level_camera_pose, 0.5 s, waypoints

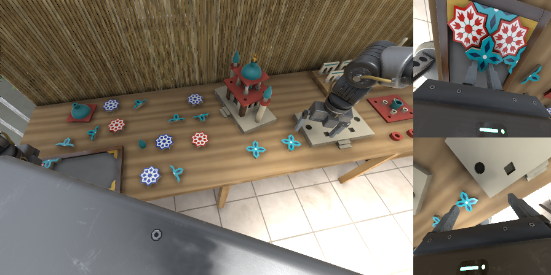R 393 557 385, 0 100 0, 97 0 -25, 110. L -540 595 224, 0 100 0, -19 0 98, 21. Base. Head 17 57. Camera 644, 0 84 54, 100 0 0
R598639346500600500597500475110 L365649306500600500481500598021 B500500500 E500500

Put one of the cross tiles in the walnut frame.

L365650306500600500482500598012
